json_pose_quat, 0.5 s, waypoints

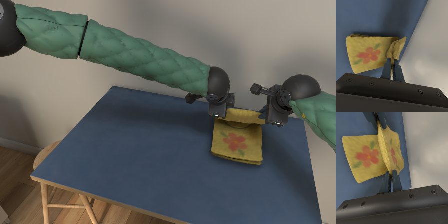R 946 -289 164, 52 29 -80, 81 12 57, 7. L 933 -163 156, 58 -13 -80, 81 11 57, 7. Camera 239 -243 669, 73 30 -61, 38 -92 0
{"right": {"position": [0.946, -0.289, 0.164], "rotation": [0.117, 0.598, 0.737, 0.291], "gripper": 0.007}, "left": {"position": [0.933, -0.163, 0.156], "rotation": [0.270, 0.647, 0.695, 0.161], "gripper": 0.007}}

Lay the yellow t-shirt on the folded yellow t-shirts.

{"right": {"position": [0.893, -0.296, 0.110], "rotation": [0.136, 0.592, 0.732, 0.310], "gripper": 0.005}, "left": {"position": [0.881, -0.170, 0.105], "rotation": [0.286, 0.644, 0.686, 0.180], "gripper": 0.004}}
